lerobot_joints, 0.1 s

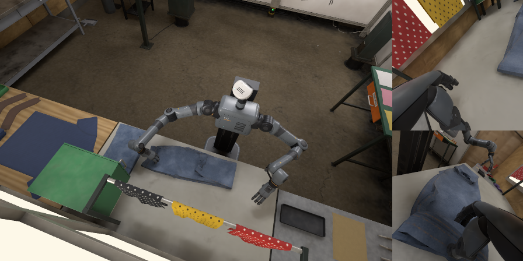R joints 28 70 -14 62 107 -101 -98, 487 -531 840, 0 1 -100, 1 100 1, 49, tips 17 16 123, 27 80 124, 6 84 124, -16 81 121. L joints 11 74 -5 125 72 -68 15, 530 294 939, -1 -1 -100, -90 43 1, 96, tips 17 13 122, 29 -106 123, 6 -107 125, -18 -108 121. Torso joints 582. Base. Camera 983 -88 2290, -50 -12 -86, -30 95 5
{"right_j1.pos": 28.0, "right_j2.pos": 70.3, "right_j3.pos": -14.4, "right_j4.pos": 61.6, "right_j5.pos": 107.2, "right_j6.pos": -101.4, "right_j7.pos": -98.4, "right_grip.pos": 51, "right_thumb_x.pos": 16.6, "right_thumb_y.pos": 16.4, "right_thumb_z.pos": 123.5, "right_index_x.pos": 26.6, "right_index_y.pos": 80.2, "right_index_z.pos": 124.5, "right_middle_x.pos": 5.6, "right_middle_y.pos": 84.4, "right_middle_z.pos": 124.3, "right_ring_x.pos": -15.6, "right_ring_y.pos": 80.7, "right_ring_z.pos": 121.4, "left_j1.pos": 11.2, "left_j2.pos": 73.5, "left_j3.pos": -5.3, "left_j4.pos": 125.2, "left_j5.pos": 71.9, "left_j6.pos": -68.0, "left_j7.pos": 14.9, "left_grip.pos": 100, "left_thumb_x.pos": 16.7, "left_thumb_y.pos": 13.3, "left_thumb_z.pos": 121.7, "left_index_x.pos": 29.1, "left_index_y.pos": -106.1, "left_index_z.pos": 123.4, "left_middle_x.pos": 5.6, "left_middle_y.pos": -106.7, "left_middle_z.pos": 124.8, "left_ring_x.pos": -18.0, "left_ring_y.pos": -107.5, "left_ring_z.pos": 121.1, "t1.pos": 582.5, "forward.pos": 0.0, "left.pos": 0.0, "turn_left.pos": 0.0}

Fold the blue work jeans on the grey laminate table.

{"right_j1.pos": 27.8, "right_j2.pos": 70.0, "right_j3.pos": -14.5, "right_j4.pos": 61.7, "right_j5.pos": 107.3, "right_j6.pos": -101.2, "right_j7.pos": -98.3, "right_grip.pos": 35, "right_thumb_x.pos": 17.6, "right_thumb_y.pos": 18.4, "right_thumb_z.pos": 123.5, "right_index_x.pos": 26.7, "right_index_y.pos": 77.3, "right_index_z.pos": 124.5, "right_middle_x.pos": 5.6, "right_middle_y.pos": 80.8, "right_middle_z.pos": 124.3, "right_ring_x.pos": -14.8, "right_ring_y.pos": 76.4, "right_ring_z.pos": 121.4, "left_j1.pos": 11.5, "left_j2.pos": 73.5, "left_j3.pos": -5.6, "left_j4.pos": 125.1, "left_j5.pos": 71.8, "left_j6.pos": -68.1, "left_j7.pos": 15.0, "left_grip.pos": 100, "left_thumb_x.pos": 16.8, "left_thumb_y.pos": 13.3, "left_thumb_z.pos": 121.9, "left_index_x.pos": 28.7, "left_index_y.pos": -106.3, "left_index_z.pos": 123.7, "left_middle_x.pos": 5.6, "left_middle_y.pos": -106.9, "left_middle_z.pos": 124.8, "left_ring_x.pos": -18.4, "left_ring_y.pos": -107.5, "left_ring_z.pos": 121.2, "t1.pos": 582.2, "forward.pos": 0.0, "left.pos": 0.0, "turn_left.pos": 0.0}
